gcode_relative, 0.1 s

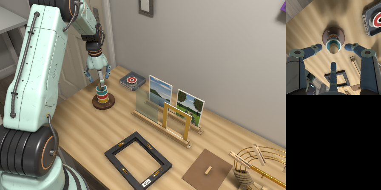R 358 392 144, 0 0 -100, 70 -71 0, 67, tips 0 -41 146, 36 21 146, -36 21 146. Base. Camera 12 -429 841, 43 60 -67, 81 -59 -1

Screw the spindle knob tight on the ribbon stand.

G91 G1 X-5.5 Y-0.3 Z16.5 A0.0 B0.0 C0.0 S67.9
M100 (thumb) 0.0 0.1 1.0
